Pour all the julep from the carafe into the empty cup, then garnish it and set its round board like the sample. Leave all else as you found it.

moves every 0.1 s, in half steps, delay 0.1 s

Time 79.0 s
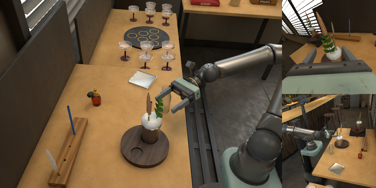C542 R532651401421517442446523581086e667625444

R494412501464500513500e500552546
R482418512471506509496e492532532
R465428524480516502500e486496503
R456454531493524492500e484458472
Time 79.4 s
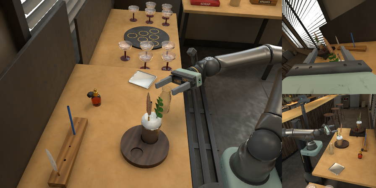C542 R527633404417500444449538577079e666630449

R456490531510524485500e484430443
R459516530520524482500e482420426
R463528528523522480500e475422418
R465530528525520479497e468424415
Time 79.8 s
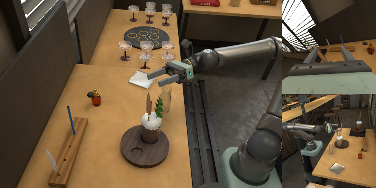C542 R518635410410517461468533589079e661614434

R466530530525522479500
R465530528525522479500
R465530528525520479500
R467530527525520479500
